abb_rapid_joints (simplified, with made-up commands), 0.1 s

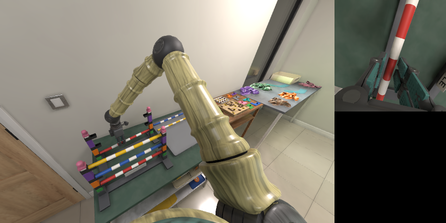R joints 123 9 31 98 -49 -41 -44, 750 -31 108, 0 1 -100, -99 -11 0, 27. Torso joints 678. Base. Camera 126 -45 744, 71 -42 -57, -51 -86 0
MoveAbsJ [123.1,8.7,30.9,98.2,-48.8,-41.3,-44.4], v10, fine, tool0;
g_MoveTo 27.1;
Set_torso [678.3];
Set_base [0.0,0.0,0.0];

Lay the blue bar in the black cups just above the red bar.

MoveAbsJ [123.3,8.7,30.9,98.4,-48.7,-41.4,-44.4], v10, fine, tool0;
Set_base [0.1,0.0,0.0];
